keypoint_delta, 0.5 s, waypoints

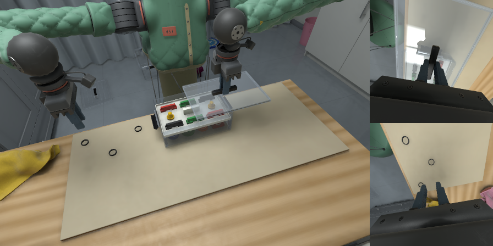R -335 405 391, 0 100 0, 28 0 -96, 24. L 101 443 545, 0 100 0, 27 0 -96, 15. Camera 587, -6 74 67, 100 8 0

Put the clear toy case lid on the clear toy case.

R500500500 L396503473497500506500500493
